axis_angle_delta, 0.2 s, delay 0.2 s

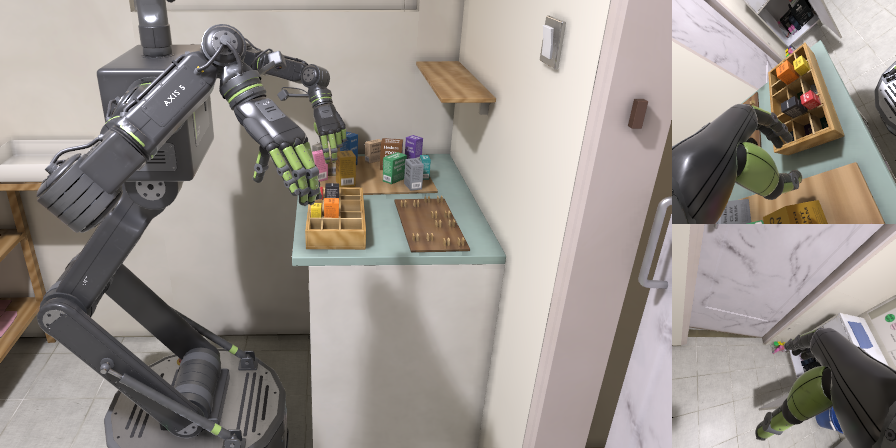R 318 -442 344, -1 -1 -100, 79 -62 0, 96, tips 15 -12 123, 21 106 124, 4 106 125, -13 107 122, -28 104 102. L 386 268 132, 12 3 -99, -23 97 0, 38, tips 15 -20 124, 24 -73 125, 6 -73 126, -10 -40 66, -21 -39 59. Base. Camera 384 -1304 708, 1 89 -45, 100 -2 0

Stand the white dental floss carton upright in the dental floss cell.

right position: 0.0 0.0 0.0; thumb: 0.0 0.0 0.0
left position: -0.9 10.2 0.1; rotation: 0.10 -0.28 0.95 14.1; gripper: 3.8; thumb: 0.0 0.0 0.0; middle: -0.1 0.0 0.0; ring: 0.0 0.0 0.0; little: 0.1 0.0 -0.1
base: 0.0 0.0 0.0
